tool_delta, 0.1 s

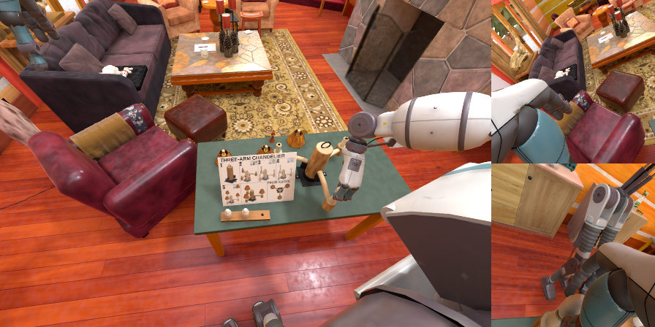R 359 653 354, 1 100 2, -38 2 -92, 26, tips 21 34 153, 34 81 155, 9 80 154. L -411 175 426, 0 100 0, 41 0 -91, 119, tips 22 14 152, 30 -130 154, 6 -130 154. Base. Camera 1511, 0 81 59, 100 0 0

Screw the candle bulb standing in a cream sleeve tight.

R500499500500500497510t500495500i500505500m500505500 L500500500
